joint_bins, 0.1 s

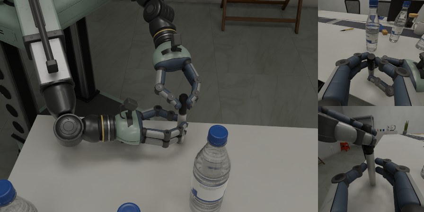R joints 36 61 85 90 -78 -29, 583 -263 60, 73 68 -10, 68 -73 0, 17, tips 0 -17 146, 12 17 147, -12 17 147. L joints -35 76 54 41 -13 46, 587 -254 122, 66 -64 -39, -70 -71 -2, 9, tips 0 14 144, 12 -10 146, -12 -13 146. Torso joints 587. Camera 830 -766 624, -38 63 -68, 85 52 1

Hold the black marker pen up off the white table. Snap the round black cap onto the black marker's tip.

128 128 128 128 128 128 0 128 128 128 128 127 128 128 128 128 128 128 128 128 128 128 0 128 128 128 128 128 128 128 128 128 128
